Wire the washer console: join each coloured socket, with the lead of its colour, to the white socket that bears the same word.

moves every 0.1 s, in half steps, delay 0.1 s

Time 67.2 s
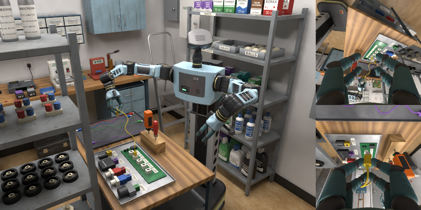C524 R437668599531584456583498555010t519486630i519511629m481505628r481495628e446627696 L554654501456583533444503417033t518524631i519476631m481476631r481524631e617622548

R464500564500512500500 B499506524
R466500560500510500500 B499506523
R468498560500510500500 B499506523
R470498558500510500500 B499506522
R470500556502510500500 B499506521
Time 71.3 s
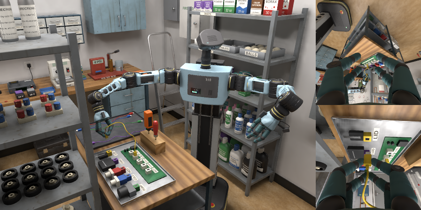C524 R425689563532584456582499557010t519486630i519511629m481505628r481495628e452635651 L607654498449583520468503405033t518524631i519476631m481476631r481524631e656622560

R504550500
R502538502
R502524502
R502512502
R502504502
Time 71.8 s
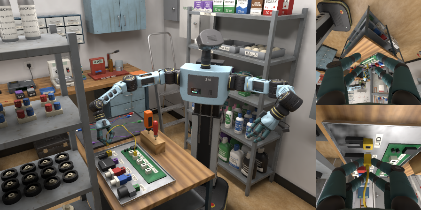C524 R426700562531584456582500557010t519486630i519511629m481505628r481495628e453639649 L607654498449583520468503405033t518524631i519476631m481476631r481524631e656622560

Rt500531481i500458464
hold
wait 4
R504498500
hold
hold
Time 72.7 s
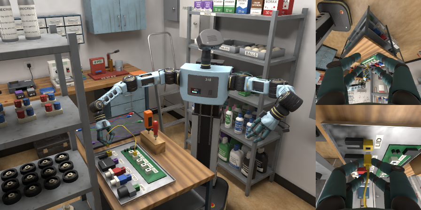C524 R426700562531584455582500557010t519486630i519512629m481505628r481495628e453640649 L607654498449583520468503405033t518524631i519476631m481476631r481524631e656622560

hold
R504508502
R504518500e504502488
R506524498
R506522496
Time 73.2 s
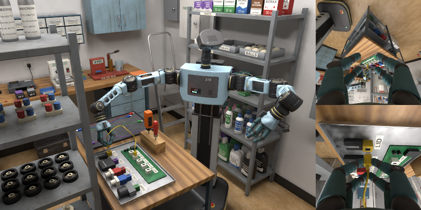C524 R426702562531584455582500557010t519486630i519512629m481505628r481495628e453640648 L607654498449583520468503405033t518524631i519476631m481476631r481524631e656622560

R506518496
R506514496
R504512500
R502512502
hold
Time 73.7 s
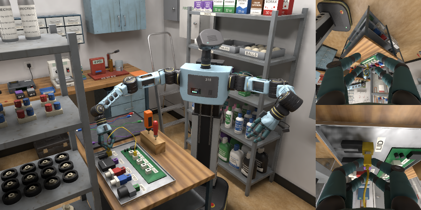C524 R427706561531584455582500557010t519486630i519512629m481505628r481495628e454641646 L607654498448583520468503405033t518524631i519476631m481476631r481524631e656621560

hold
R504508500500500500500
hold
hold
hold
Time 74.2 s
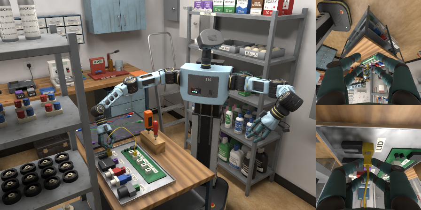C524 R427706561530584455583501556010t519486629i519512629m481505628r481495628e454642646 L607654498448583520468503405033t518524631i519476631m481476631r481524631e656622560

R502510502
R502516502
R502522502
R504528502
R502530500
R502530500t500531480i500458465
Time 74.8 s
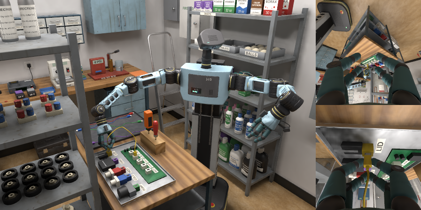C524 R427707561530584455583501556010t518486629i519512629m481505628r481495628e454642646 L608654499448583520468503405033t518524631i519476631m481476631r481524631e656621560

hold
hold
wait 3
R502506502
R502502504t500524487i500465476m500469476r500531476
R500500504t500509497i500487495m500488494r500512494
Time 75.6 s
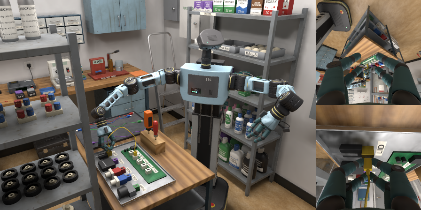C524 R427710561530584455582501557010t518486629i519512629m481505628r481495628e454643645 L607654498448583520468503405033t518524631i519476631m481476631r481524631e656622560

R500498504t500499500i500501500m500501500r500499500
Rt500497500i500503500m500503500r500497500
R502496502t500495500i500504500m500504500r500495500
R502490502
R502480502r500498500
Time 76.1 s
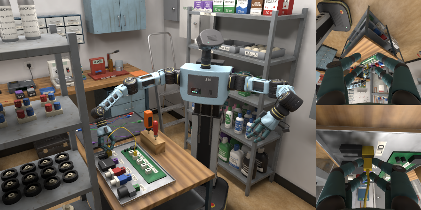C524 R427709561530584455582500557016t518483630i519515630m481507629r481493629e454643646 L607654498449583520468503405033t518524631i519476631m481476631r481524631e656622560

R502470502t500500501i500502500m500509501r500492501
R504464502t500500501i500503501m500510502r500491502
R502464500t500499501i500503501m500509502r500491502
R502470502m500506501r500494501
R502482502i500502501
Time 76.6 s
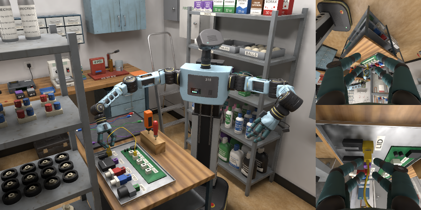C524 R427704561530584455582500557022t518481630i519519630m481516630r481484630e453640647 L607654498448583520468503405033t518524631i519476631m481476631r481524631e656621560

hold
Rr500499500
Rt500504500i500495500m500496500r500504500
hold
Rt500504500i500495500m500496500r500504500
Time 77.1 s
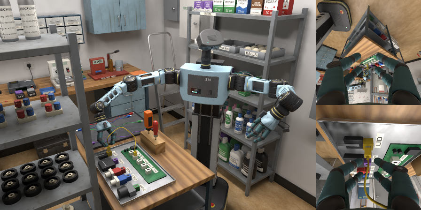C524 R427701561531584455582500557021t518481631i519519631m481519631r481481631e453640648 L607654498449583520468503405033t518524631i519476631m481476631r481524631e656621560

Rt500504500i500495500m500496500r500504500
Rt500504500i500495500m500496500r500504500
Rt500504500i500495500m500496500r500504500
Rt500504500i500495500m500496500r500504500
Rt500504500i500495500m500496500r500504500
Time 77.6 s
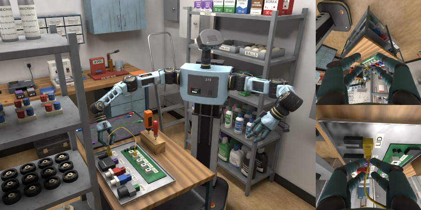C524 R427701561531584455582500557008t518487631i519512631m481513631r481487631e453640648 L607654498449583520468503405033t518524631i519476631m481476631r481524631e656621560

Rt500504500i500495500m500496500r500504500
Rt500504500i500495500m500496500r500504500
Rt500499500i500494499m500496500r500504500
Ri500493499m500496500r500504500
Ri500498499m500496500r500504500
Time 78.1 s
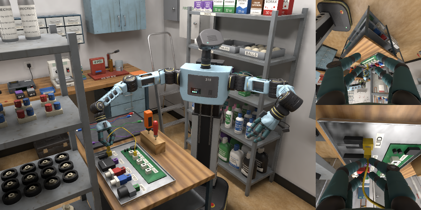C524 R427701561531584455582500557002t518489631i519507632m481508631r481492631e453639648 L607654498448583520468503405033t518524631i519476631m481476631r481524631e656621560

Rm500495500r500505500
Rm500495500r500505500
Rm500494500r500506500
Rt500506498i500490496m500490495r500510495
Rt500515493i500477487m500477486r500523486
Rt500518491i500473484m500473482r500527482
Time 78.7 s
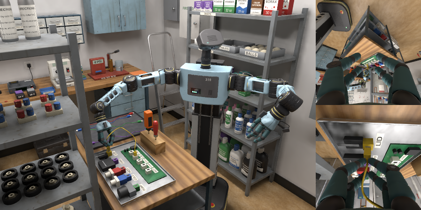C524 R427701561531584455582500557002t518488631i519507631m481506633r481494633e453640648 L607654498449583520468503405033t518524631i519476631m481476631r481524631e656621560

Rt500515493i500478487m500477486r500523486
Rt500510496i500484492m500483491r500516491
Rt501506498i500490496m500490495r500510495
Ri500491496r500510495
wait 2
R502504502
R502508502
R502516502
R502522500i500490496m500489495r500511495
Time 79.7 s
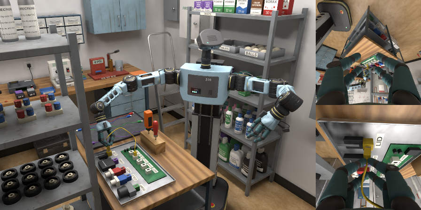C524 R427702561530584455582500557000t518489631i519505631m481506632r481494632e453640647 L607654498448583520468503405033t518524631i519476631m481476631r481524631e656621560

R502530500t500507498i500488495m500487494r500513494
R502534500t500508497i500487494m500486493r500514493
R500532502t500510496i500486493m500485492r500515492
R498528500i500485493m500484491r500516491
R496524502t501511496i500484493m500482491r500517491
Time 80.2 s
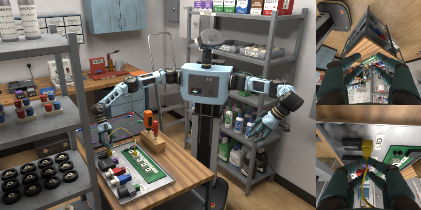C524 R428704561530584455582501557000t518489631i519505630m481506632r481494632e454641646 L608654499448583520468503405033t518524631i519476631m481476631r481524631e656622560

Rt501512495i500483492m500481490r500519490
Rt501513495i500481491m500480489r500520489
R496524502t501514494i500480490m500479488r500521488
Ri500479489m500478487r500522487
R496522502t501515493i500478488m500477486r500523486
R496516502t501516492i500477487m500476485r500524485
R496508502t501517492i500476486m500475484r500525484
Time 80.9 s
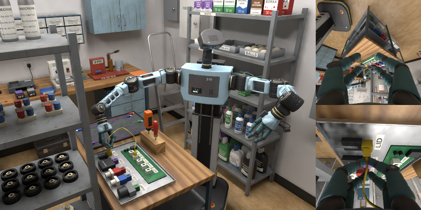C524 R428704561530584455582501557000t518489631i519505630m481505632r481495631e454641646 L608654499448583520468503405033t518524631i519476631m481476631r481524631e655622560

R496498504i500475486m500474484r500526484
R496490504t501518491i500474484m500473482r500527482
R496488504t501519491i500472483m500472482r500528482
R496488506i500471482m500471481r500529481
Rt500520490i500470481m500470480r500530480
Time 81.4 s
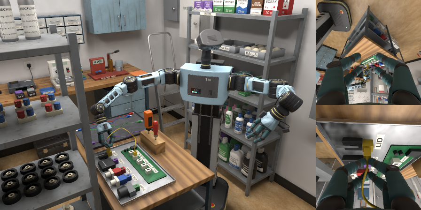C524 R427703560531584456582500557000t518490631i519506631m481505631r481495631e454641647 L607654498449583520468503405033t518524631i519476631m481476631r481524631e656622560

R500490504t500520489i500469479m500469478r500531478
Rt500521488i500468477m500468477r500532477
hold
Rt500522487i500466475m500466475r500534475
Rt501519489i500467476
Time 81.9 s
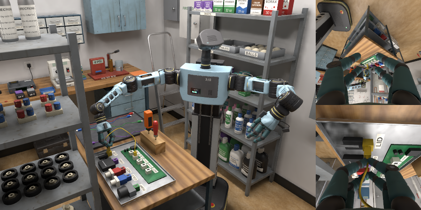C524 R427703561531584455582500557000t518493629i519505631m481505631r481495631e453640647 L607654498449583520468503405033t518524631i519476631m481476631r481524631e656621560

Rt501519489i500466475m500466474r500534474
Ri500466474m500465473r500535473
R500500504t501520488i500465473m500464472r500536472 L500500506t500504500i500496500m500496500r500504500
R500516504t501521488i500464472m500463471r500536471 L490498512
R502532502t501521487i500463471m500462470r500537470 L478498522
R502536504t501522486i500463469m500462468r500538468 L454496538498502498500
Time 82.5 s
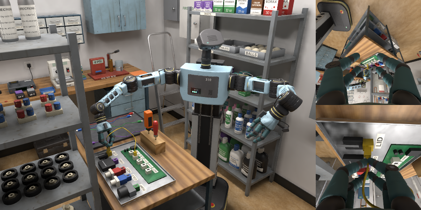C524 R427703560531584455582501557000t518494629i519504631m481505631r481495631e453640647 L606653499448583520468503405039t518527631i519473631m481473631r481527631e657621560

R500532504i500462468m500461467r500539467 L432496552496502496500
R494520504t501523486i500462468m500460466r500539466 L412494562496502494500
R494508504m500461466 L400492570496502494500
R494504506t501514492i500472479m500471478r500529478 L398490576498504496500
R494502506t501497500i500497495m500497494r500503494 L400490578498504496500
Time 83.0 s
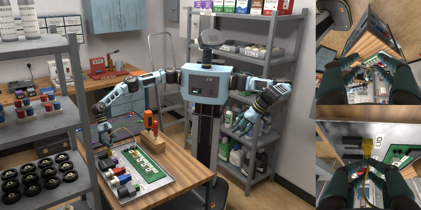C524 R428703560530584455582501557000t518494628i519504630m481505631r481495631e454641646 L593653510451585519467502406040t518528631i519472631m481472631r481528631e660621562

Rt501484503i500517501m500517500r500483500 L404490580496504496500
Rt501481504i500520501m500519501r500481501 L406490578e478482494
Rt501482503i500521501m500517502r500483502 L412490576496504498500e470478492
R504496504t500493501i500510500 L422492570498502498500
R504492504t500499500i500503500 L440494554498502498500
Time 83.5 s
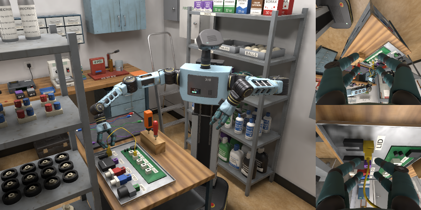C524 R427704561531584455582500557034t519474632i519524631m481522631r481478631e453641647 L569651528455588517464500407040t518528631i519472631m481472631r481528631e657618561

R500486508t500502500 L458496538
R494474516 L478498520
R488458524i500499500
R482440534 L502498504
R478426540
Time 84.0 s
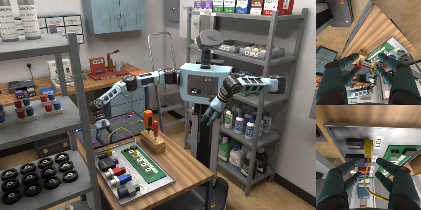C524 R425700563530584455582500557033t519475632i519525631m481524631r481476631e453639650 L561651534456588517464500407040t518528631i519472631m481472631r481528631e653616560

R474412544
R474404546
R476396544e498464518
R478390540t500501500m500499500r500501500
R488388534t500510497i500486496m500485496r500515496
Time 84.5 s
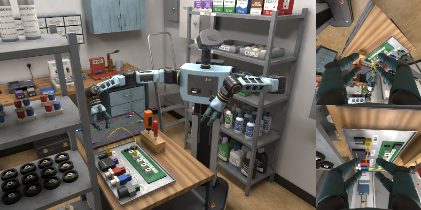C524 R419680572530584455582501557033t519475632i519524631m481524631r481476631e451633657 L562651534456588517464500407040t518528631i519472631m481472631r481528631e653616560

R504396528502502500500t500503500i500497500m500497500r500503500
R534416514504504500500t500514495i500480493m500480492r500520492
R564440502506506502500t500498501i500504501m500504501r500496501
R596464490506508502500
R616478484506510502500
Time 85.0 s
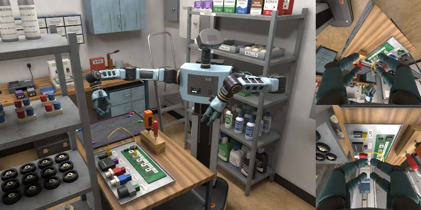C524 R424659577528585456584500554013t519484629i519514629m481513628r481487628e451627662 L562651534456588517464500407040t518528631i519472631m481472631r481528631e653615560

R628488480508510500500i500505502
R630490480508510500500
R630492478508510500500
R630492478508512500500e502486492
R630492478508512500500
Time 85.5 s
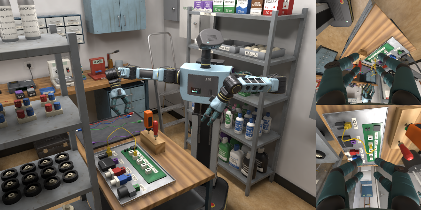C524 R448656573523588459588499547026t519480631i519521631m481520631r481480631e451627669 L562651534456588517464500407040t518528631i519472631m481472631r481528631e653615560

R630490480508510500500
R630490480508510500500
R630492480508510500500
R628492478508512500500
R628492478508512500500
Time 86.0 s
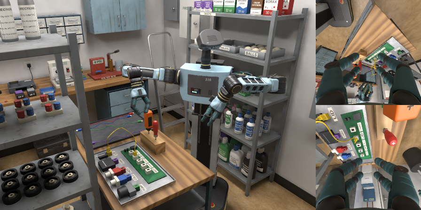C524 R479654568518591463593497538026t519479631i519521631m481520631r481480631e452623662 L562651534456588517464500407040t518528631i519472631m481472631r481528631e653616560

R628490480508510500500
R628490480508510500500e528458418
R628490480508510502500
R626492480508512502500
R622492482508510500500
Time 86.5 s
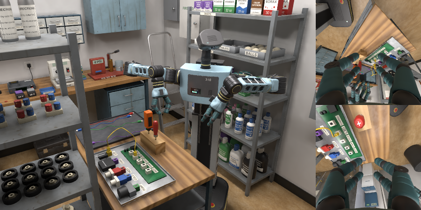C524 R508653563513594468596497529026t519479631i519521631m481520631r481480631e457615645 L562651534456588517464500407040t518528631i519472631m481472631r481528631e653616560

R612492484508510500500
R588494488506508500500
R562496492
R532496498
R512498500
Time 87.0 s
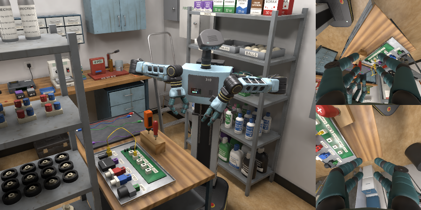C524 R529651560510595472597497522026t519479631i519521631m481520631r481480631e467608629 L562651534456588517464500407040t518528631i519472631m481472631r481528631e653616560

hold
hold
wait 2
R500498504
L502500502
R498498504
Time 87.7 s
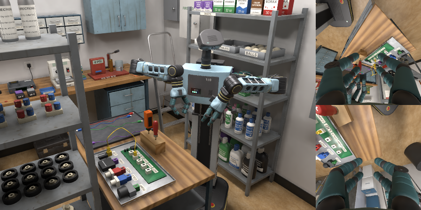C524 R529651559510595471597496522026t519479631i519521631m481520631r481480631e468607628 L562651534456588517464500407040t518528631i519472631m481472631r481528631e653616560

hold
hold
hold
B500500498
B500499492
B500499483
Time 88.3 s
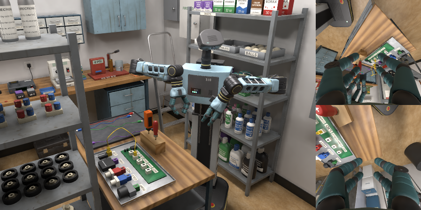C524 R529651560510595471597496522026t519479631i519521631m481520631r481480631e468607628 L562651534456588518463500407040t518528631i519472631m481472631r481528631e653616560

B501498473
B501497464
B501496456
B501496449
B501495441
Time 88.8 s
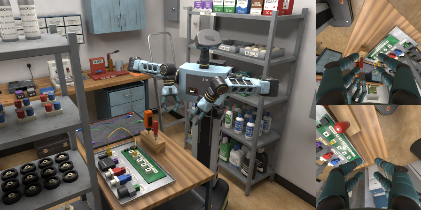C524 R515651567507595470599496510026t519479631i519521631m481520631r481480631e464607641 L544651537458588523452500412040t518528631i519472631m481472631r481528631e640616553

B501495435
B501494430
B501494425
B501494422
B501494419
